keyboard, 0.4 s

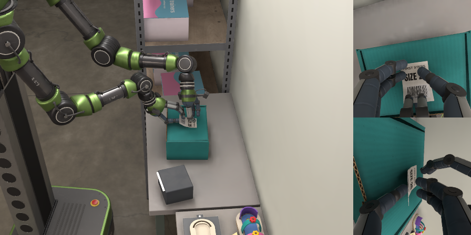R 13 1304 1512, 86 51 -1, 51 -86 7, 13, tips 0 -15 145, 12 14 147, -12 14 147. L 75 1298 1511, 23 97 2, -24 7 -97, 18, tips 0 18 146, 12 -17 146, -12 -17 147. Base. Camera 1438, 0 65 76, 100 0 0

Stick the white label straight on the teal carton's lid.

L> f16
